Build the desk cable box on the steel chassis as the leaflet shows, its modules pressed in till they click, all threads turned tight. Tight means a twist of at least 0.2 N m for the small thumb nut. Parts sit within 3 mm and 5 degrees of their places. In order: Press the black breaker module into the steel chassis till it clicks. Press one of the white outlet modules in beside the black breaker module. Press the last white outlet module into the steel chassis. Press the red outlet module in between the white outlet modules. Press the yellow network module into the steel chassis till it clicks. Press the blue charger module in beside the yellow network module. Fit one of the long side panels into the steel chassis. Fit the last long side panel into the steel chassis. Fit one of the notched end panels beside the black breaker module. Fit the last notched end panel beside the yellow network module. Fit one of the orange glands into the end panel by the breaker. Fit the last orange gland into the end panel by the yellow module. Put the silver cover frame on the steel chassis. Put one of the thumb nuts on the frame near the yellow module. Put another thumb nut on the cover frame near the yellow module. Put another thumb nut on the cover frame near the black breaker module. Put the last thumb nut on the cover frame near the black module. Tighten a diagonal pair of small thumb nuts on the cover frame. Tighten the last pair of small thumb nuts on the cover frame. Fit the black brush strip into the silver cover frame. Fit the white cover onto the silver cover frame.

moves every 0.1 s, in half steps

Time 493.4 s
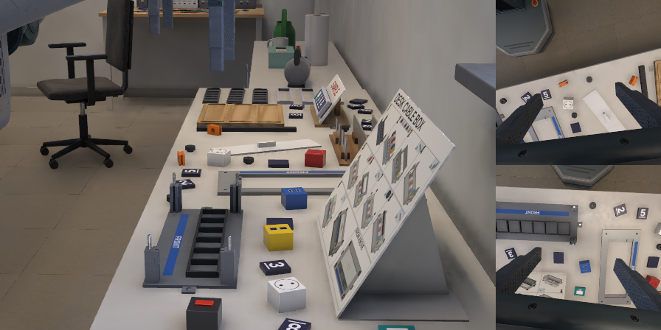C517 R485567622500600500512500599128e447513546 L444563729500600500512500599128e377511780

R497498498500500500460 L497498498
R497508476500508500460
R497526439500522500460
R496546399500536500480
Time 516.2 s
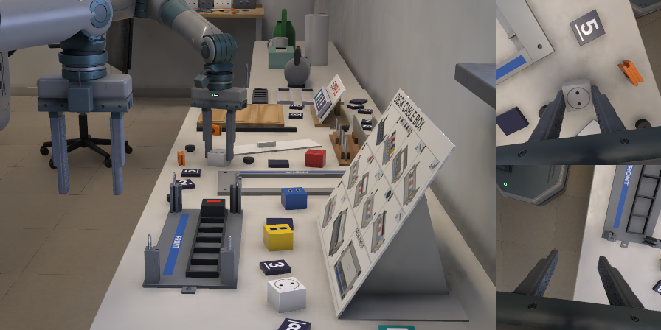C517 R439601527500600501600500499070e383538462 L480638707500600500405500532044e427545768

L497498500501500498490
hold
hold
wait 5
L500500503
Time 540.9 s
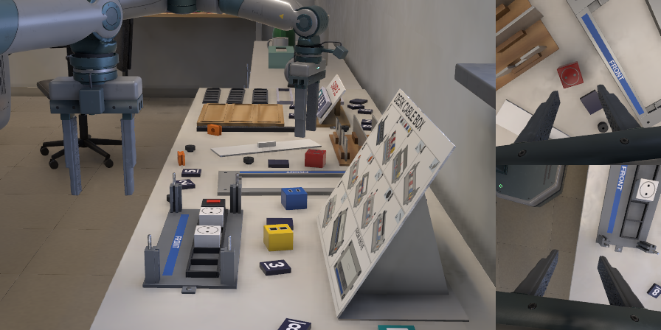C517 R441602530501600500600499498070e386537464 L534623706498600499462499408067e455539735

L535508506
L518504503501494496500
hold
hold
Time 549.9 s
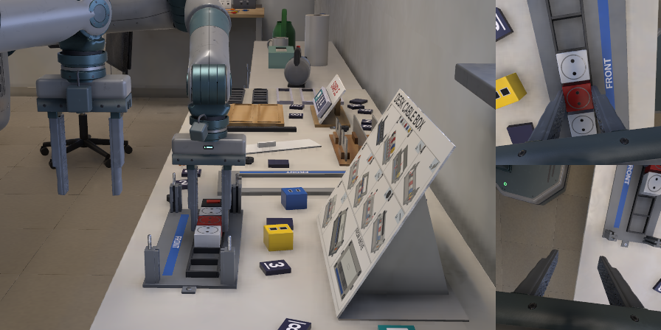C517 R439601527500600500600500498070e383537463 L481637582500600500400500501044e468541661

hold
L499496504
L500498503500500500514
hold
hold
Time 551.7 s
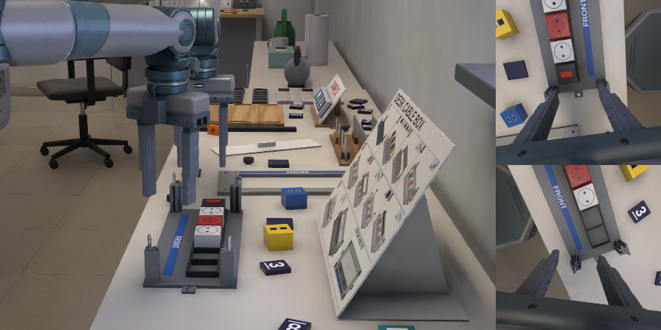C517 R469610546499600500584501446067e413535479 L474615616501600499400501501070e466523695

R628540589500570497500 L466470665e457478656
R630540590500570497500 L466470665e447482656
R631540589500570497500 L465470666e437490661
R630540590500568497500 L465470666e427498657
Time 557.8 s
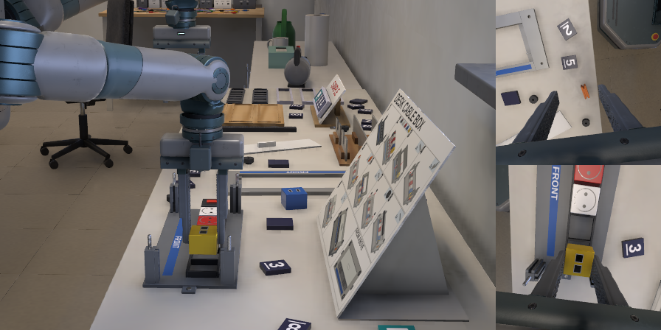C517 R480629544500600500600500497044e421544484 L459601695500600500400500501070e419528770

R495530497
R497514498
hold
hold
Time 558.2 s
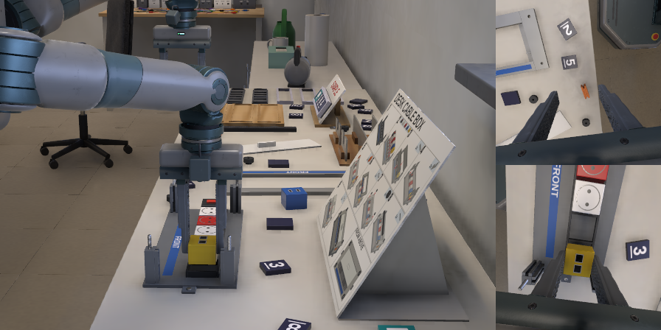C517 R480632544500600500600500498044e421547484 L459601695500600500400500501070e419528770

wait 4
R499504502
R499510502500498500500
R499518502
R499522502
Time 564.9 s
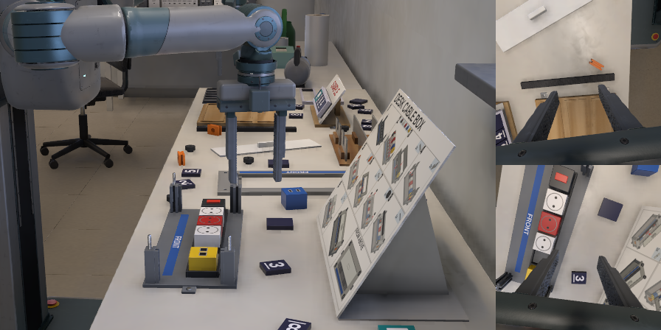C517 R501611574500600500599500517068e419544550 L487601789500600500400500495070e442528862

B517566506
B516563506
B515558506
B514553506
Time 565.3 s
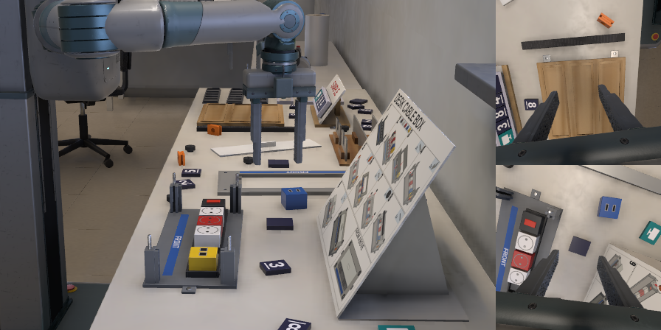C517 R513611606500600500598500519068e430544577 L495601821500600500400500493070e448528889

B512548505
B511542504
B509536503
B507529503
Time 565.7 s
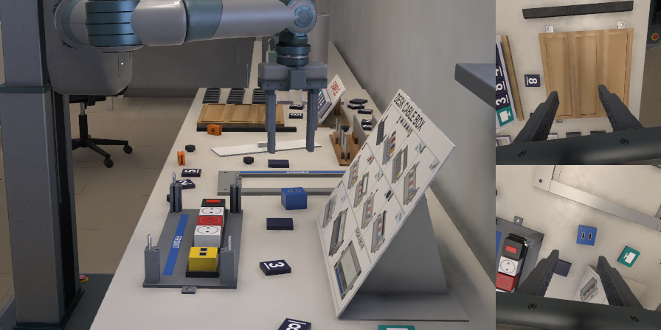C517 R520611624500600500598500520068e438544596 L499601839500600500400500492070e452528908

B505521502
B504513501
hold
hold
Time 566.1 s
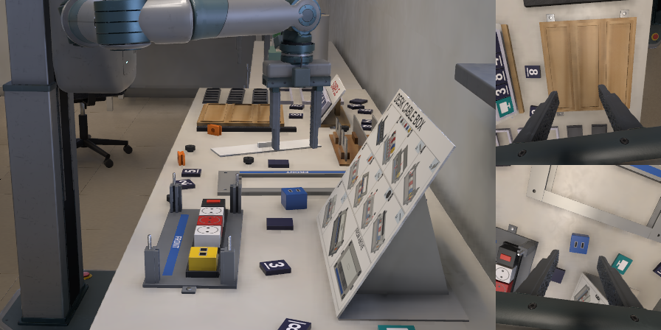C517 R521611629500600500598500520068e440544602 L500601844500600500400500492070e453528915

hold
hold
hold
hold
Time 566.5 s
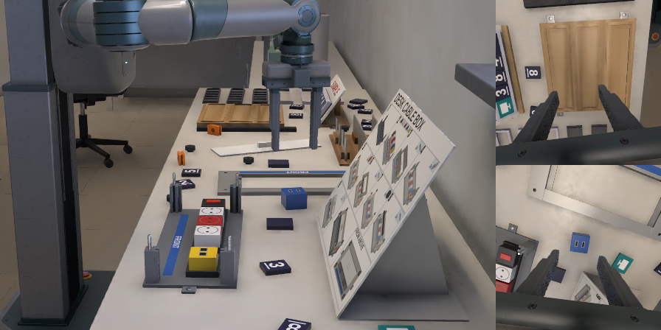C517 R521611629500600500598500520068e440544602 L500601843500600500400500492070e453528914

R499526504
R501552506
R500570507
R501566508
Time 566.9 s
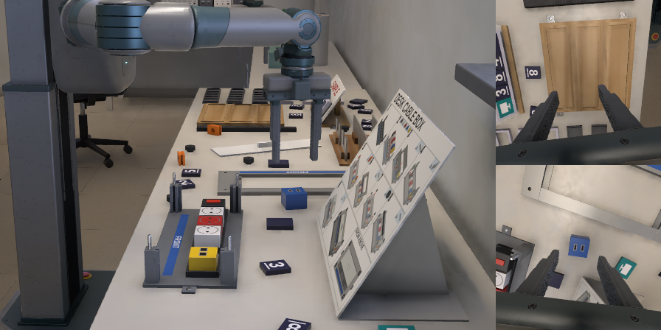C517 R522619629500600500598500520068e441546602 L500601843500600500400500492070e453528914

R500548507
R501530506
hold
hold
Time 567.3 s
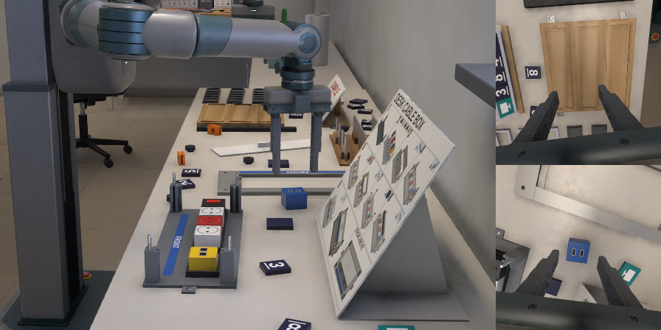C517 R522624630500600500598500520068e442548602 L500601843500600500400500492070e453528914

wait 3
R497498500
hold
hold
R497524498
R497548498
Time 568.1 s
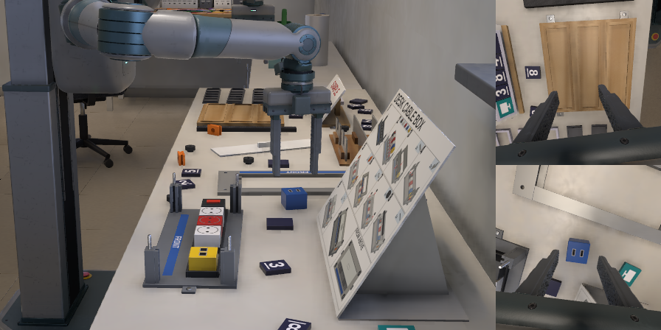C517 R522625630500600500598500520068e442549602 L500601843500600500400500492070e453528914

R495566497
R498566499
R497556500
R497542500
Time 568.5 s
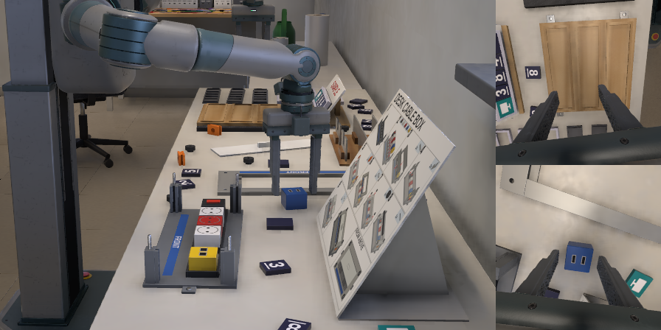C517 R522636630499600500598501520068e443552602 L500601843500600500400500492070e453528914

R497526500
hold
R499504502
R499500502
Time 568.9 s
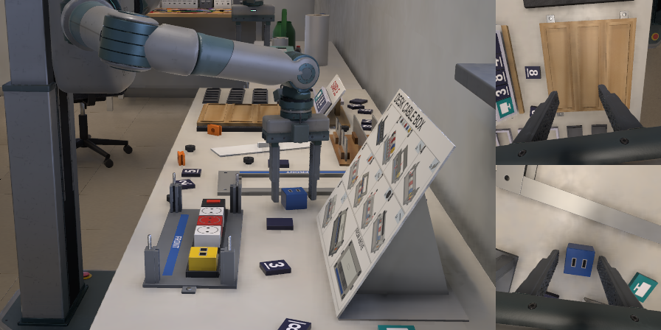C517 R521638630500600500598500520068e443553602 L500601843500600500400500492070e453528914

R499498502498500499460
R499498502498500499460
R499498502500500500460
R497498500500500500490
R497498500500500500490e505494503
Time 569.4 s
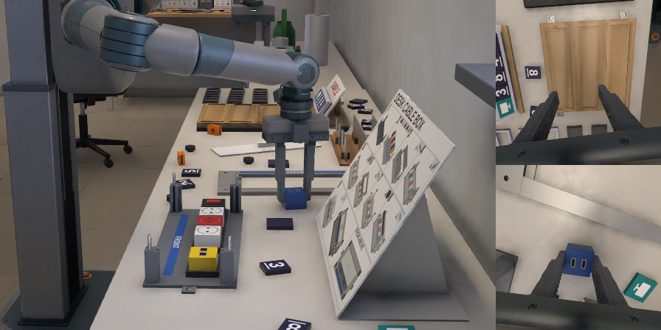C517 R522639630500600500598500520044e443553602 L500601843500600500400500492070e453528914

R497498500500500500490
hold
hold
hold
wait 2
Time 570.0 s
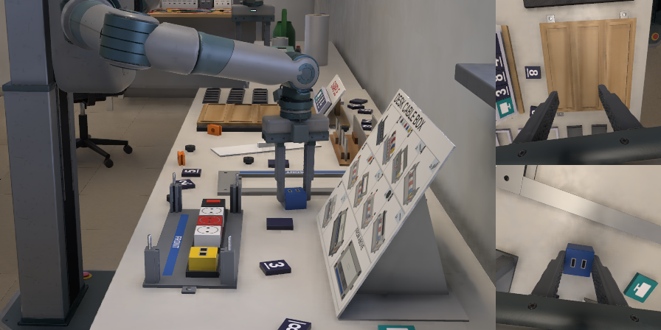C517 R521639630500600500598500520044e443552602 L500601843500600500400500492070e453528914

R500474500
R496448495
R484418474501502498500
R466404444500506500500
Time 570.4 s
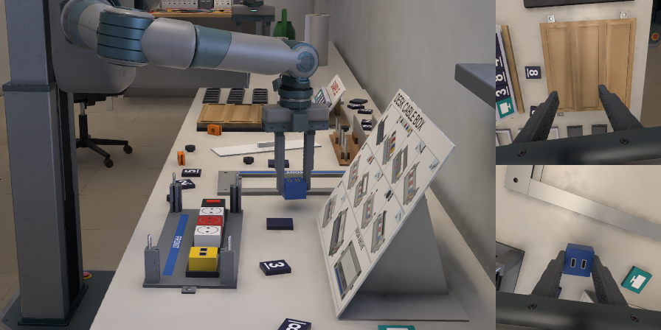C517 R521631628500600500598500520044e441551602 L500601843500600500400500492070e453528914

R444418406500510500500
R428444377500512500500
R419468359500512500500
R415480351500512500500
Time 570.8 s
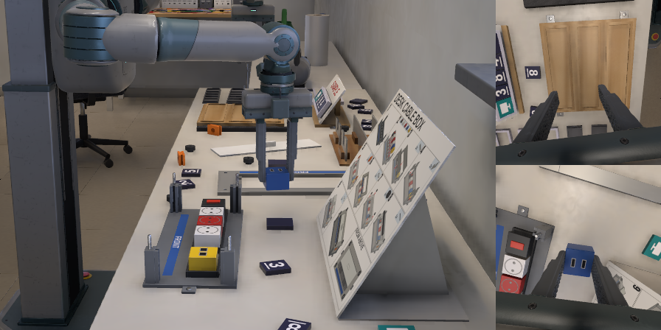C517 R510622609500600500599499514044e427550597 L500601843500600500400500492070e453528914

R414482348499512502500
R413482350497512500500
R413484350497512500500
R413484350497512500500
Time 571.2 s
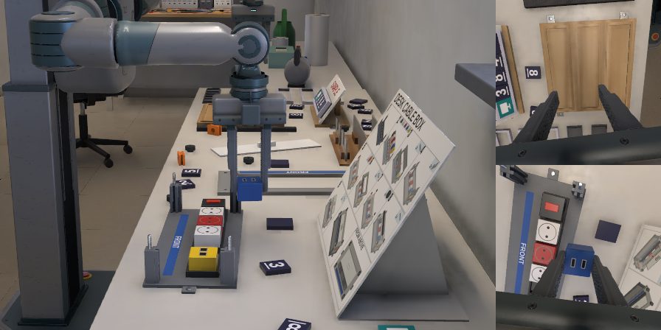C517 R497619585501600500600499507044e413552595 L500601843500600500400500492070e453528914

R413486350499512502500
R415492354499512502500
R424522372497510500500
R440552398497510500500
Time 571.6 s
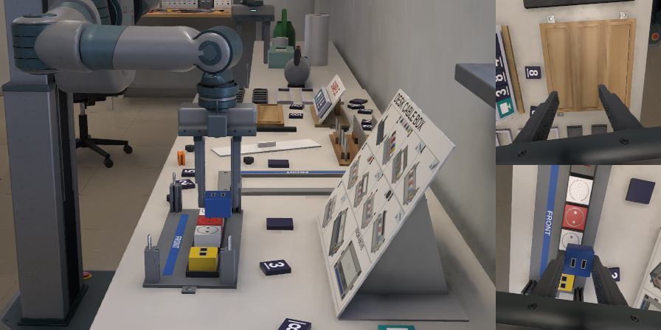C517 R484620563500600501600500501044e405553594 L500600843500600500400500492070e453528914

R460568435
R479566468
R491548489
R498530499
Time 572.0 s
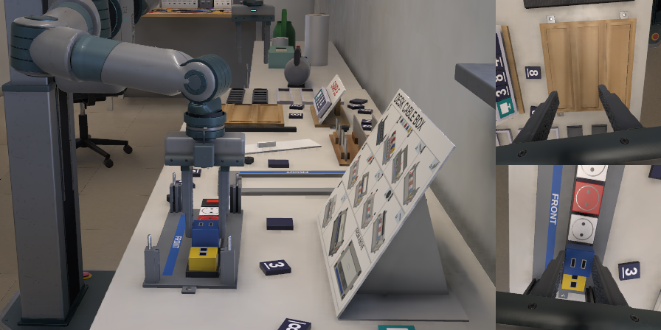C517 R480630556500600500600500499044e404554594 L500601843500600500400500492070e453528914

hold
hold
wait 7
R498496503
hold
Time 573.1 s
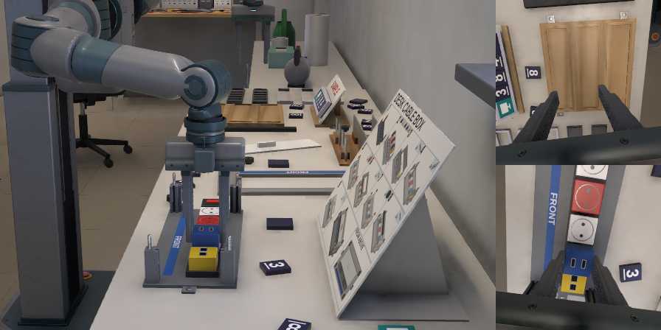C517 R480632556500600500600500499044e405554594 L500601843500600500400500492070e453528914

hold
hold
R498502503
R498508503
R496516502501502498500
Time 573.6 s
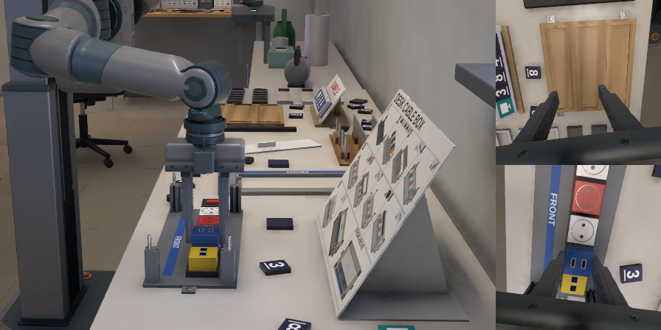C517 R480633557500600500600500499044e405554594 L500601843500600500400500492070e453528914

R496520502
R496522502
R499524502
R498524503
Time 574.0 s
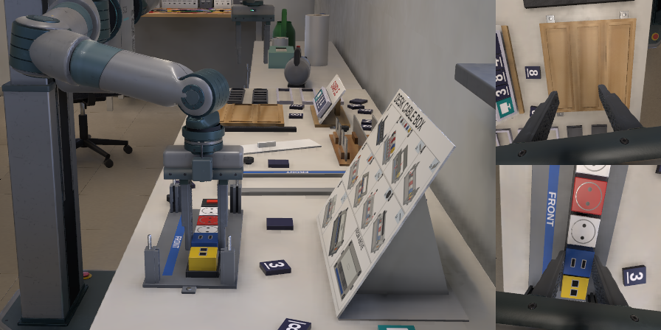C517 R480636556501600500600499498044e404555594 L500600843500600500400500492070e453528914

R498522503
R498520503
R498516503
R498502503
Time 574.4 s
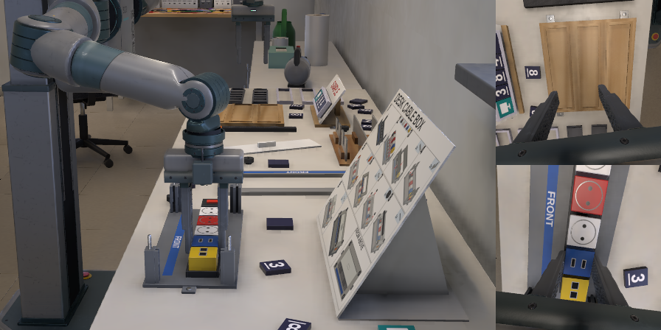C517 R480637556500600500600500498044e405555594 L500601843500600500400500492070e453528914

R498494503
R498492503
hold
hold
hold
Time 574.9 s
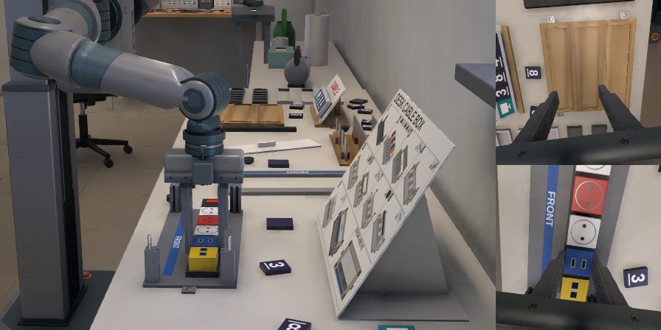C517 R480637556500600500600500498044e405555594 L500600843500600500400500492070e453528914

R498494503
R499496502500500500514
hold
R499498502
hold
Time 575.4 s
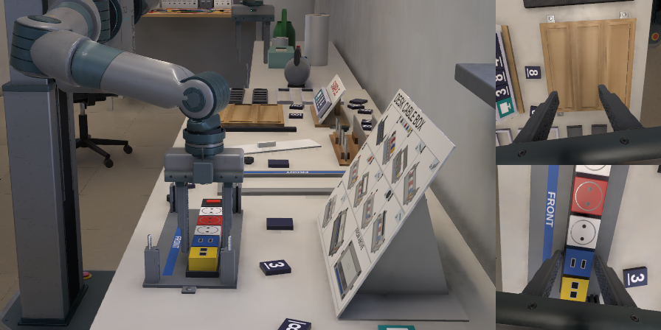C517 R480637557500600500600500498058e405555594 L500600843500600500400500492070e453528914

R499500502
hold
hold
R499468502
